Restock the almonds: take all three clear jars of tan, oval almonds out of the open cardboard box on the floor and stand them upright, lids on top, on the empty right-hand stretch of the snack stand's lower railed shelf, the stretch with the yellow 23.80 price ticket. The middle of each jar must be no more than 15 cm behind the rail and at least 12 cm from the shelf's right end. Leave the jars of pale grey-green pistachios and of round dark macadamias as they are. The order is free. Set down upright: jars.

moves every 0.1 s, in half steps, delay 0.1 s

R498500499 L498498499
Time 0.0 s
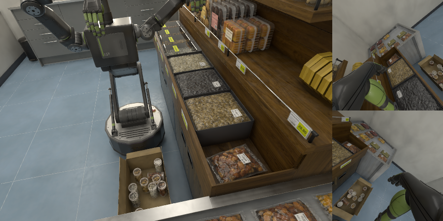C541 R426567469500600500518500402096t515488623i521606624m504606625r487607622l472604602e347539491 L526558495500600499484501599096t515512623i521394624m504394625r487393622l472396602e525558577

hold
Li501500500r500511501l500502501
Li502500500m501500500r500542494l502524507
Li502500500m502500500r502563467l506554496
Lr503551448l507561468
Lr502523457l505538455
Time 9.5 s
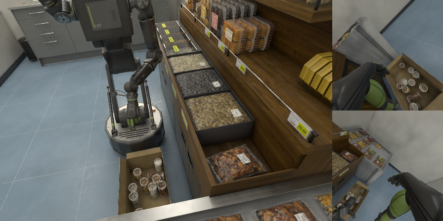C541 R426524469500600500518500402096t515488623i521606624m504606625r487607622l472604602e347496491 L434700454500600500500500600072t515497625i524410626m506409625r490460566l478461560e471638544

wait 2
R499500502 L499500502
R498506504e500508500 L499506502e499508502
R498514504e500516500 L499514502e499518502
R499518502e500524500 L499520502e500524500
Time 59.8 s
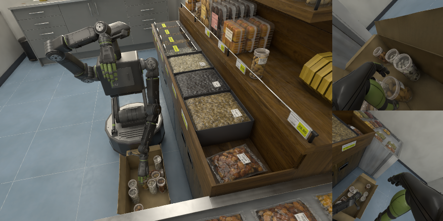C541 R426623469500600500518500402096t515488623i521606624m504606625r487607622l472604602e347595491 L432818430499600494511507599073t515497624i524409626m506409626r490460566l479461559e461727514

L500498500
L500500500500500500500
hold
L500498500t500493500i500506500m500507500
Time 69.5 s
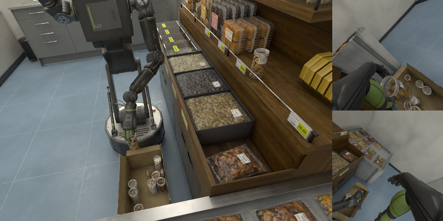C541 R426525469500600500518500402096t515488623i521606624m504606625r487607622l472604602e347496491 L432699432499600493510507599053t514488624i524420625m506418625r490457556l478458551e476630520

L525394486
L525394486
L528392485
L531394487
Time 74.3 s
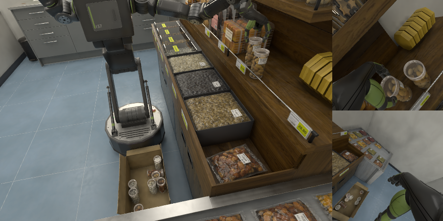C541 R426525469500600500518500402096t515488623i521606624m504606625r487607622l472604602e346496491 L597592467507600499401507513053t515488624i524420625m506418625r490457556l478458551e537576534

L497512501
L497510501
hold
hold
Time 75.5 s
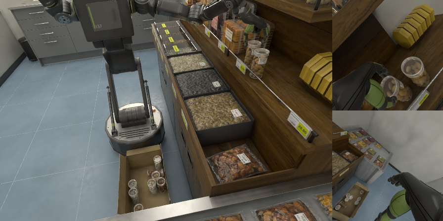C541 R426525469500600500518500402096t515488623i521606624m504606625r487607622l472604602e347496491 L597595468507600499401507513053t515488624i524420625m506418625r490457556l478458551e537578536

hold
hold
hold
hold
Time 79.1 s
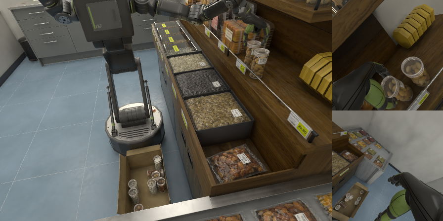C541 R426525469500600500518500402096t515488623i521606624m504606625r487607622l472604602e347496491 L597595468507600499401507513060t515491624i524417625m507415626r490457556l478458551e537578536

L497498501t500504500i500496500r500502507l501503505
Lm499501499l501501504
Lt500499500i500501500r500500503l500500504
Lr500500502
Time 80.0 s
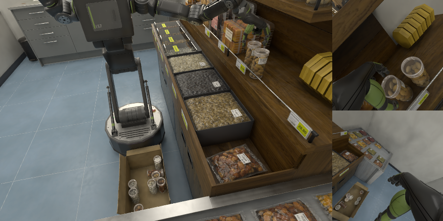C541 R426525469500600500518500402096t515488623i521606624m504606625r487607622l472604602e347496491 L597595467507600499401507513073t515497624i524409625m506409625r490459566l479461560e537578535

L496464500
L489454500
L477450497
L450462490
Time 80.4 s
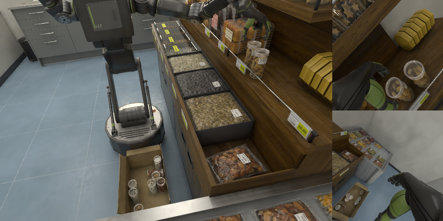C541 R426525469500600500518500402096t515488623i521606624m504606625r487607622l472604602e347496491 L595588467507600499401507513073t515497624i524409625m506409625r490459566l479461560e537576533

L425478482500502500500e499502497
L410492478502506501500
L402502480502510501500
L399516478502518501500
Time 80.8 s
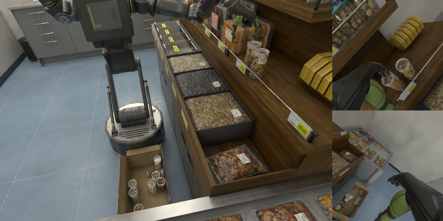C541 R426525469500600500518500402096t515488623i521606624m504606625r487607622l472604602e347496491 L576585463507600499402507517073t515497624i524409625m506409625r490459566l479461560e536578532

L403530478501524503500
L409544480501528503500
L414554482501530503500
L419560482501532503500
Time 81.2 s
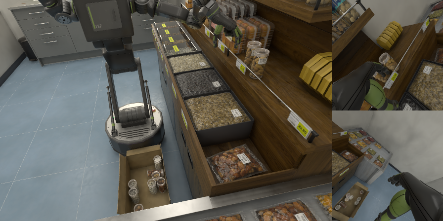C541 R426525469500600500518500402096t515488623i521606624m504606625r487607622l472604602e347496491 L558592458507600499406507534073t515497624i524409625m506409625r490459566l479461560e535583534

L421562483501534503500
L422560484502534501500e496524520
L424558484502534501500
L428554486501534503500
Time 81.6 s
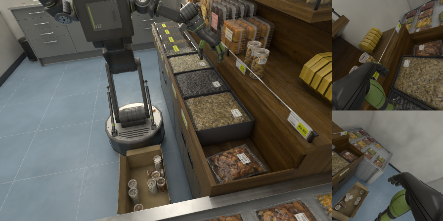C541 R426525469500600500518500402096t515488623i521606624m504606625r487607622l472604602e347496491 L541606454506600499418505557073t515497624i524409625m506409625r490459566l479461560e534589538

L430554487501534503500
L432552487502536501500
L432552487502536501500
L432552487502534501500
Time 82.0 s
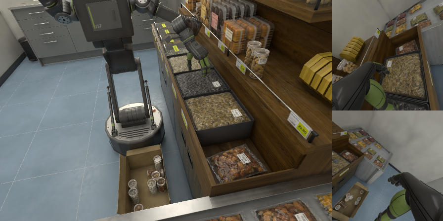C541 R426525469500600500518500402096t515488623i521606624m504606625r487607622l472604602e347496491 L526619451504600499436504577073t515497624i524409625m506409625r490459566l479461560e532595540

L432552487502534501500
L432550487502534501500
L429550488502534501500
L428550490502534501500
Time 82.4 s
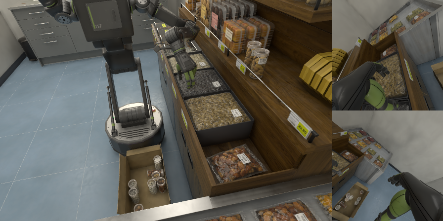C541 R426525469500600500518500402096t515488623i521606624m504606625r487607622l472604602e347496491 L511631448504600500458502591073t515497624i524409625m506409625r490459566l479461560e529600540

L427550490503534499500
L422550490503534499500
L420550489502534501500
L416552489502534501500
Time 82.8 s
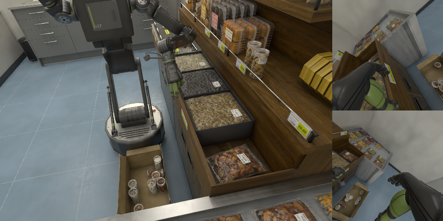C541 R426525469500600500518500402096t515488623i521606624m504606625r487607622l472604602e347496491 L494642445505600501483500598073t515497624i524409625m506409625r490459566l479461560e524606537

L411552492502534501500
L411550492500532500500e469524475
L411548492501530498500
L410548493503528499500
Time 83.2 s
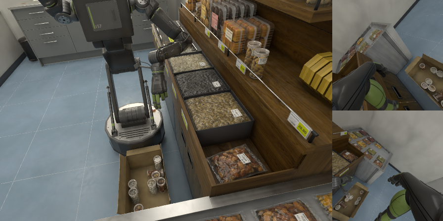C541 R426525469500600500518500402096t515488623i521606624m504606625r487607622l472604602e347496491 L473655443505600501511499599073t515497624i524409625m506409625r490459566l479461560e516614530

L407548495502524501500
L412542494500520500500
L420538495500516500500
L434530497
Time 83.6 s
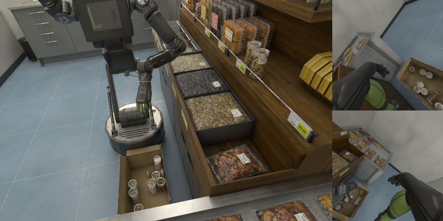C541 R426525469500600500518500402096t515488623i521606624m504606625r487607622l472604602e347496492 L456664441506600501525498597073t515497624i524409625m506409625r490459566l479461560e508619526

L452522500
L474510500
hold
hold
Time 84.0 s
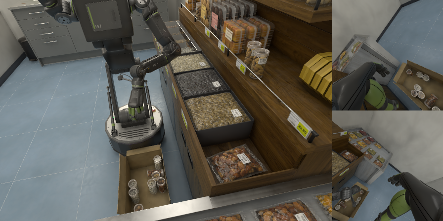C541 R426525469500600500518500402096t515488623i521606624m504606625r487607622l472604602e347496492 L447669441506600501527498596073t515497624i524409625m506409625r490459566l479461560e500622523

hold
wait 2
L502500501
hold
hold
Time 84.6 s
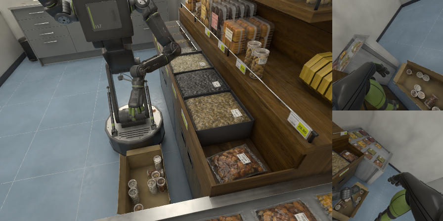C541 R426525469500600500518500402096t515488623i521606624m504606625r487607622l472604602e347496492 L448669441505600501527498596073t515497624i524409625m506409625r490459566l479461560e501622523

hold
hold
L499498502500502500500
L500498500499504497500
L502500496500506496500
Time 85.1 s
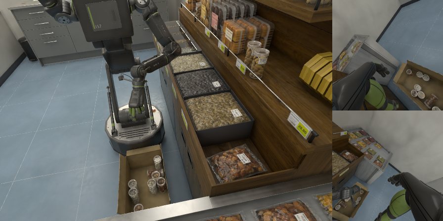C541 R426525469500600500518500402096t515488623i521606624m504606625r487607622l472604602e347496492 L448669441506600500528498596073t515497624i524409625m506409625r490459566l479461560e501622523

L503504493500510496500e488506497
L506506490500514494500e482510501
L509508489499518491500e480510501
L509510484500522489500e477512497
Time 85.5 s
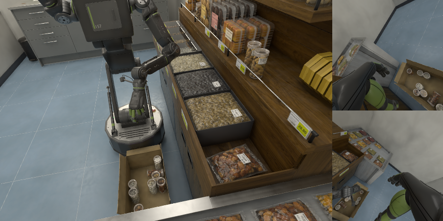C541 R426525469500600500518500402096t515488623i521606624m504606625r487607622l472604602e347496492 L449670438510599500536496593073t515497624i524409625m506409625r490459566l479461560e499623523

L510516485501524487500e475514498
L512518486500528489500e472514499
L514522486498530488500e471514501
L513526488498532488500e467514502
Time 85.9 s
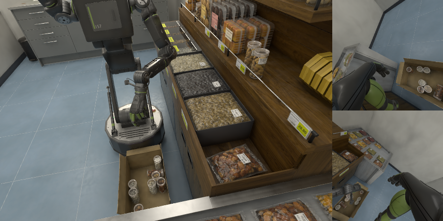C541 R426525469500600500518500402096t515488623i521606624m504606625r487607622l472604602e347496492 L453675434520598496555492583073t515497624i524409625m506409625r490459566l479461560e492627523

L512530492500536489500e465516501
L511534494498536488500e465514501
L510538497497536490500e464514503
L506538502497536492500e464512505
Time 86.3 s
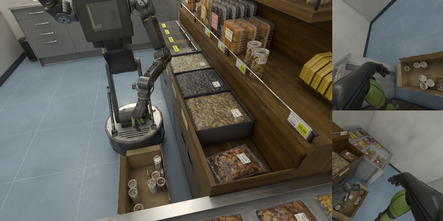C541 R426525469500600500518500402096t515488623i521606624m504606625r487607622l472604602e347496492 L456683432526596489574487566073t515497624i524409625m506409625r490459566l479461560e484630523

L502540505498536495500e465512505
L499542508495534496500e466510504
L495540511495532496500e468510504
L493536512495528496500e471508503
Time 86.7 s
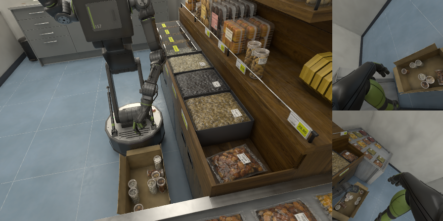C541 R426525469500600500518500402096t515488623i521606624m504606625r487607622l472604602e347496492 L456692433526594480588486546073t515497624i524409625m506409625r490459566l479461560e477632524

L490534513496524498500e474506505
L490530513496522500500e477504504
L491526511496518500500e481504503
L492518510496514500500e487502501
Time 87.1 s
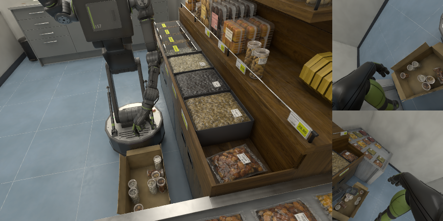C541 R426525469500600500518500402096t515488623i521606624m504606625r487607622l472604602e347496492 L454699435523594473593486533073t515497624i524409625m506409625r490459566l479461560e473633525

L493512508498510499500e491502501
L496506505e496502500
L498500504500502500500e498500499
hold
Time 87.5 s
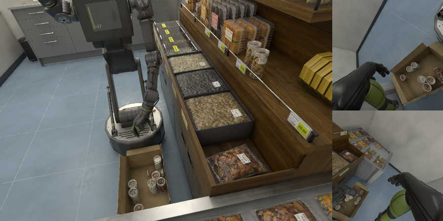C541 R426525469500600500518500402096t515488623i521606624m504606625r487607622l472604602e347497491 L453702436522593471595486527073t515497624i524409625m506409625r490459566l479461560e471634525

hold
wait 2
L502500501
R499502502 L502502501
R499510502e500512500 L499508502e500512500
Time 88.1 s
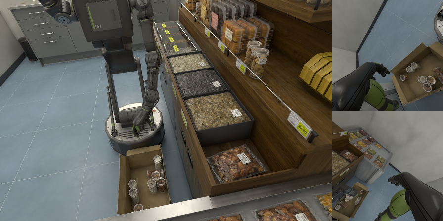C541 R426525469500600500518500402096t515488623i521606624m504606625r487607622l472604602e347496491 L453702436522593471595486527073t515497624i524409625m506409625r490459566l479461560e471633525

R499516502e500522500 L499516502e499522502
R498522504e500528500 L499522502e499528502
R498526504e500530500 L500524500e500530500
R498534504e500536500 L500532500e500536500
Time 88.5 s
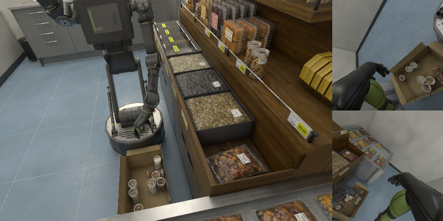C541 R426530469500600500518500402096t515488623i521606624m504606625r487607622l472604602e347502491 L453707436522593471595486527073t515497624i524409625m506409625r490459566l479461560e470639525

R499540502e500542500 L499540502e500540500
R499544502e499544497 L497546501e501542498
R497550501e497546497 L499550502e499540497
R499546502e497542497 L500546500e499540497
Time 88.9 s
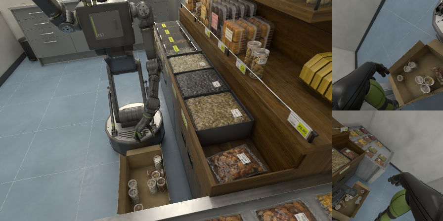C541 R426539469500600500518500402096t515488623i521606624m504606625r487607622l472604602e347509491 L453716436522593471595486527073t515497624i524409625m506409625r490459566l479461560e470646525

R499542502e499542497 L500542500e498540499
R499538502e500542500 L500538500e500540500
R499536502e500540500 L499536502e502542501
R498538504e500540500 L499536502e501542503
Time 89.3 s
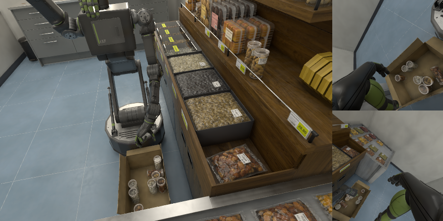C541 R426549469500600500518500402096t515488623i521606624m504606625r487607622l472604602e347518491 L453726436522593471595486527073t515497624i524409625m506409625r490459566l479461560e470655524

R498540504e500542500 L499540502e500542500
R499540502e500542500 L500540500e500542500
R499538502e500542500 L500536500e500542500
R499538502e500540500 L500538500e499542502
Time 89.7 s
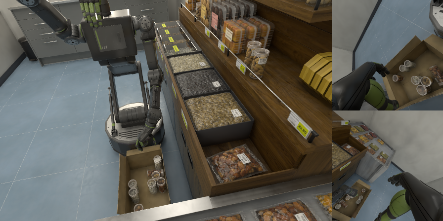C541 R426558469500600500518500402096t515488623i521606624m504606625r487607622l472604602e347528491 L453735436522593471595486527073t515497624i524409625m506409625r490459566l479461560e470664525

R499540502e500542500 L499542502e500540500
R499540502e500542500 L499540502e500542500
R499538502e500540500 L500536500e501542503
R499540502e500540500 L500540500e500540500
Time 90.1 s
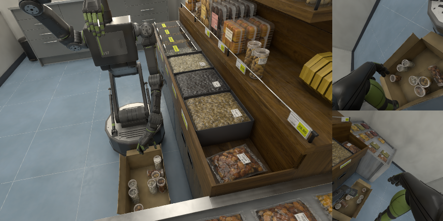C541 R426569469500600500518500402096t515488623i521606624m504606625r487607622l472604602e347539491 L453745436522593471595486527073t515497624i524409625m506409625r490459566l479461560e470676525

R499540502e500540500 L500540500e500540500
R499538502e500540500 L500536500e499542502
R499540502e498542499 L500538500e499542502
R499540502e500542500 L499540502e499542502
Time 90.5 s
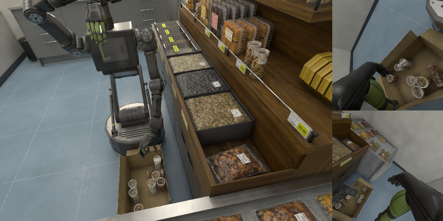C541 R426577469500600500518500402096t515488623i521606624m504606625r487607622l472604602e347546491 L453753436522593471595486527073t515497624i524409625m506409625r490459566l479461560e470682524

R499536502e500540500 L499538502e501542503
R499538502e500540500 L499540502e502540501
R499540502e500540500 L500540500e500540500
R497542501e498542499 L500540500e500542500
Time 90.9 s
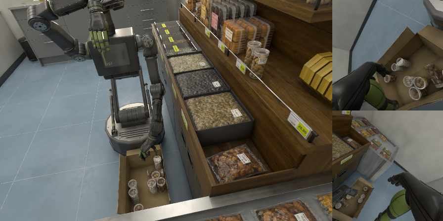C541 R426586469500600500518500402096t515488623i521606624m504606625r487607622l472604602e347555491 L453763436522593471595486527073t515497624i524409625m506409625r490459566l479461560e470691525

R497538501e500542500 L500538500e499542502
R499538502e500542500 L500538500e499542502
R502540501e500540500 L500540500e500542500
R500540500e500540500 L500540500e500542500
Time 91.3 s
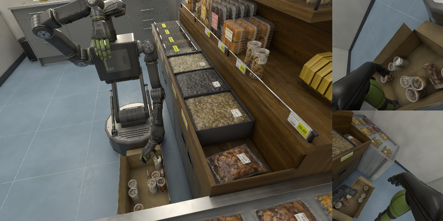C541 R426595469500600500518500402096t515488623i521606624m504606625r487607622l472604602e347564491 L453772436522593471595486527073t515497624i524409625m506409625r490459566l479461560e470701525

R499538502e500540500 L500538500e502542501
R499540502e500542500 L500540500e502542501
R499542502e500542500 L500540500e500542500
R500540500e500542500 L500540500e499542502
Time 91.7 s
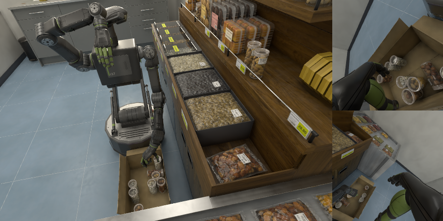C541 R426604469500600500518500402096t515488623i521606624m504606625r487607622l472604602e347574491 L453781436522593471595486527073t515497624i524409625m506409625r490459566l479461560e470710525

R500540500e500542500 L500540500e499542502
R500540500e500542500 L499540502e499542502
R499540502e500542500 L499540502e499542502
R497538501e500540500 L500538500e500542500
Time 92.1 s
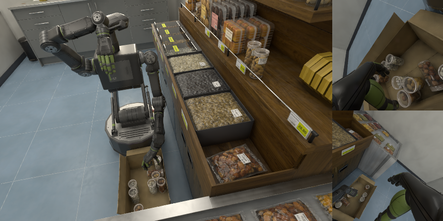C541 R426614469500600500518500402096t515488623i521606624m504606625r487607622l472604602e347583491 L453790436522593471595486527073t515497624i524409625m506409625r490459566l479461560e470719525

R498536499e500540500 L500536500e502542501
R500530500e501538503 L500530500e501542503
R499524502e503532503 L500524500e500536504
R499516502e501522503 L500516500e501524503
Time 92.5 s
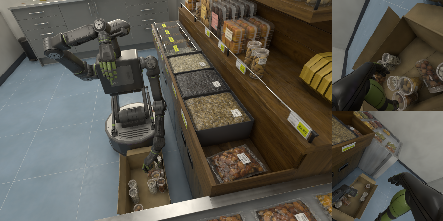C541 R426621469500600500518500402096t515488623i521606624m504606625r487607622l472604602e347592491 L453798436522593471595486527073t515497624i524409625m506409625r490459566l479461560e470729525

R500510500e500512500 L500510500e502512501
hold
R500502500 L500502500
hold
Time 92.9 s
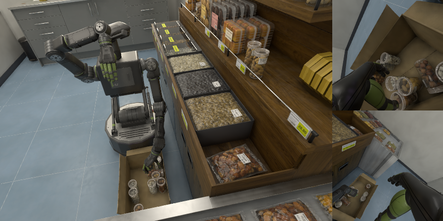C541 R426623469500600500518500402096t515488623i521606624m504606625r487607622l472604602e347595491 L453800436522593471595486527073t515497624i524409625m506409625r490459566l479461560e471732525

hold
hold
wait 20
L506524502500506500500e515494491
L509550506498512499500e519488480
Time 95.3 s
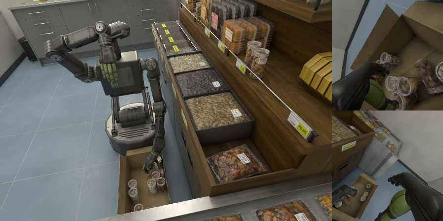C541 R426623469500600500518500402096t515488623i521606624m504606625r487607622l472604602e347595491 L453802436521593470596486525073t515497624i524409625m506409625r490459566l479461560e472732524

L510554506498510499500e507488477
L506544502e496490477
L502534501499502502500e492490477
L497526501e491492479
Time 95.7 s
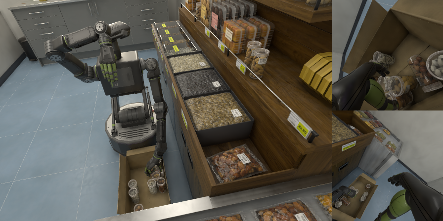C541 R426623469500600500518500402096t515488623i521606624m504606625r487607622l472604602e347595491 L455812436520593469597486521073t515497624i524409625m506409625r490459566l479461560e473730520

L498520499
L499516502
L500510500
L500508500
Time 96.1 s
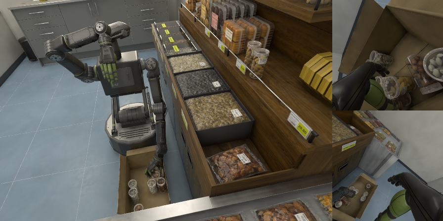C541 R426623469500600500518500402096t515488623i521606624m504606625r487607622l472604602e347595491 L455816436520593469597486520073t515497624i524409625m506409625r490459566l479461560e471728516

L500504500
hold
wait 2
Lt500493500i500507500m500507500
Lt500488500i500512500m500512500
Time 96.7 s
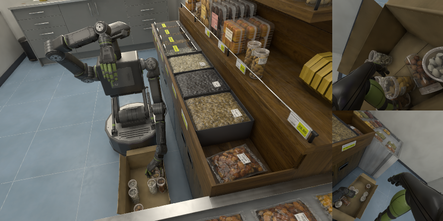C541 R426623469500600500518500402096t515488623i521606624m504606625r487607622l472604602e347595491 L455817436520593469597486520073t515497624i524410625m506409625r490459566l479461560e470727515

Lt500488500i500511500m500512500
Lt500495500i500505500m500503500
Lt501491500i500502500m500502500r500500498l500500499
Lt501481498i499506499m500507498r500500497l500500497
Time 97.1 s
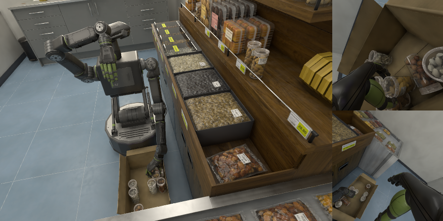C541 R426623469500600500518500402096t515488623i521606624m504606625r487607622l472604602e347595491 L455817436520593469597486520057t515491625i524419626m506418625r490459566l479461560e470727515

Lt502474496i499510499m500511497
L499492502i499511499r500500497l501500497
L499484502t502473495i499515498m500515497r500500497
L496480505l501499498
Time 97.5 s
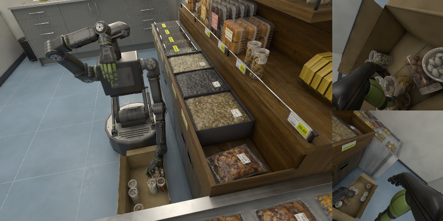C541 R426623469500600500518500402096t515488623i521606624m504606625r487607622l472604602e347595491 L455817437520593469597486520054t515488624i524418625m506418625r490460562l479461556e471727516

L494480509t502475495i499515498m500514498r500500497l500499498
L496480509t502473494m500513497l500500498
L496480509r500499497l500500498
Lt502475494i498511498m500511497r500499497l500499498
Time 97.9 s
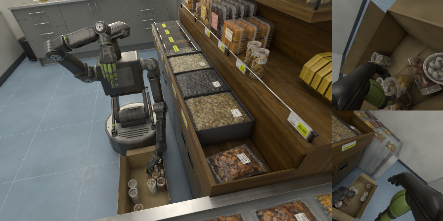C541 R426623469500600500518500402096t515488623i521606624m504606625r487607622l472604602e347595491 L454812438520593469597486520047t515485625i524423625m506423625r490460559l479460554e472730521

Lt502478496i498510499m500509498l500499498
Lt502480497i499508499m500508499r500499498
Lt501482497l500499499
Lt501484497i499507499m500507499r500499499
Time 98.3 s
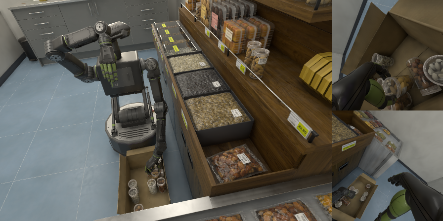C541 R426623469500600500518500402096t515488623i521606624m504606625r487607622l472604602e347595491 L454812439520593469597486520047t515485625i524423626m506423625r490458557l478459552e473731523

Lt501486498i499506499m500506499r499499499
Lt501487498
Lt501486498
Lt501484497i499507499m500507498r500499500
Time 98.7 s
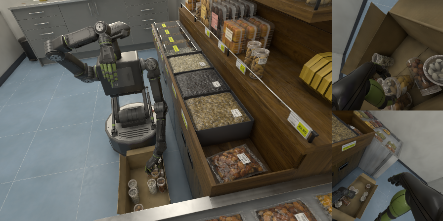C541 R426623469500600500518500402096t515488623i521606624m504606625r487607622l472604602e347595491 L454812439520593469597486520047t515485625i524422625m506422625r490457556l478458551e472731523

Lt501483497
Li499508499
Lt501481497i499509499m500508498
Lt501480496m500509498
